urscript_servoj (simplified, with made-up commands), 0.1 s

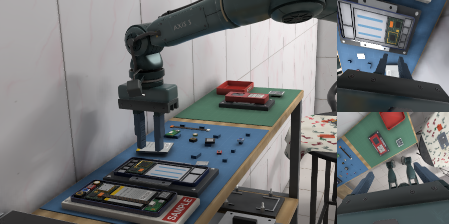R joints 125 7 -95 78 -56 97 -109, 416 30 282, 0 0 -100, 0 -100 0, 110. L joints -34 108 13 80 108 -72 -80, 404 572 44, -1 2 -100, 97 26 0, 29. Torso joints 353. Camera -260 1240 382, 65 -71 -28, -75 -66 -4
right: servoj([2.1805, 0.1187, -1.6539, 1.3541, -0.9776, 1.6926, -1.8941])
right: rq_move(0)
left: servoj([-0.5873, 1.8824, 0.2321, 1.4017, 1.8881, -1.2608, -1.3980])
left: rq_move(187)
set_torso([0.353])

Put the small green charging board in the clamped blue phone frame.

right: servoj([2.1795, 0.1195, -1.6543, 1.3549, -0.9780, 1.6916, -1.8943])
left: servoj([-0.6832, 1.9776, 0.2976, 1.4735, 1.9385, -1.1991, -1.2960])
